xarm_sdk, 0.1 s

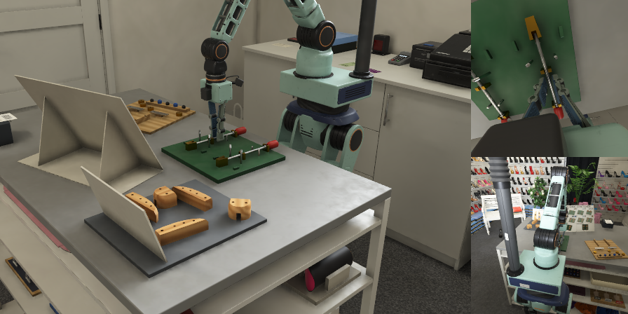R 471 -25 41, -2 1 -100, -3 -100 -1, 17. Base. Camera 1454 1177 638, -61 -69 -40, -75 66 1
arm.set_servo_cartesian([471.4, -24.7, 41.5, -179.6, 1.4, -1.8])
arm.set_gripper_position(105)
base.move(0.0, 0.0, 0.0)

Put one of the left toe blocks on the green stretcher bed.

arm.set_servo_cartesian([471.5, -24.2, 48.6, -179.6, 1.6, -1.8])
